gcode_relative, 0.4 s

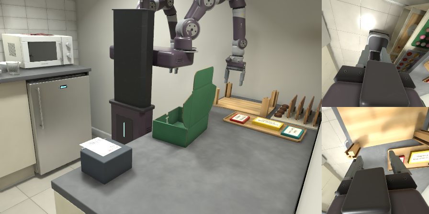R 307 -384 163, -1 1 -100, -2 -100 -1, 78. L 435 113 141, -3 0 -100, 1 -100 0, 34. Base. Camera -1066 -829 443, 78 54 -31, 58 -81 5

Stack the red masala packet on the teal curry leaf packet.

T1 G91 G1 X-82.8 Y-57.4 Z-23.7 A-0.3 B-0.6 C0.1 S78.2
T2 G91 G1 X-0.2 Y-0.4 Z0.1
